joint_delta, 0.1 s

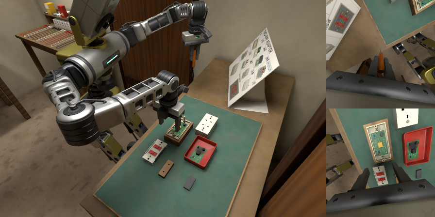R joints 102 34 -100 107 -81 84 -8, 413 -105 116, 0 0 -100, 98 -17 0, 66. L joints 108 55 -84 108 106 -106 4, 399 240 236, 0 1 -100, -79 -62 0, 15. Torso joints 366. Base. Camera 618 -555 668, -33 65 -68, 91 41 -5

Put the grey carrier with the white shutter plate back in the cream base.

R506588496566492508479500 L500500500500500500500485 B500500500
